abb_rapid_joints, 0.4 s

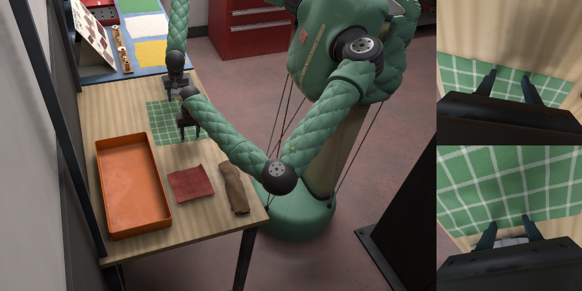R joints 99 45 -125 116 -97 62 -17, 663 -207 868, 0 0 -100, 100 -4 0, 54. L joints 66 35 -83 111 69 -90 -18, 667 53 867, 0 0 -100, 100 -4 0, 54. Torso joints 731. Base. Camera 967 1176 2011, -25 -65 -72, -95 31 5
T_ROB_R: MoveAbsJ [99.0,45.3,-124.7,115.7,-97.4,61.8,-17.3], vmax, fine, tool0;
T_ROB_R: g_MoveTo 53.8;
T_ROB_L: MoveAbsJ [65.8,35.4,-83.3,111.4,68.6,-90.2,-17.5], vmax, fine, tool0;
T_ROB_L: g_MoveTo 53.7;
Set_torso [731.1];
Set_base [0.0,0.0,0.0];

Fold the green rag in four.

T_ROB_R: MoveAbsJ [98.6,45.2,-124.8,115.5,-97.7,61.5,-17.3], vmax, fine, tool0;
T_ROB_L: MoveAbsJ [65.5,35.3,-83.5,111.2,68.3,-89.9,-17.6], vmax, fine, tool0;
